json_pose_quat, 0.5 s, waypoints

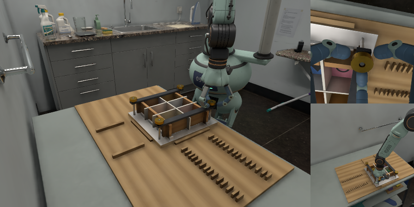R 344 190 87, 1 0 -100, 57 82 0, 37, tips 0 -27 133, 23 13 133, -23 13 132. Base. Camera 975 500 446, -64 -61 -46, -69 73 -1
{"arm": {"position": [0.344, 0.190, 0.087], "rotation": [0.005, 0.297, 0.955, 0.000], "gripper": 0.037, "thumb": [0.000, -0.027, 0.133], "index": [0.023, 0.013, 0.133], "middle": [-0.023, 0.013, 0.132]}, "base": [0.000, 0.000, 0.000]}

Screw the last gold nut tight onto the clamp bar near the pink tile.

{"arm": {"rotation": [0.001, -0.249, 0.969, -0.004], "gripper": 0.038, "index": [0.024, 0.013, 0.133]}}
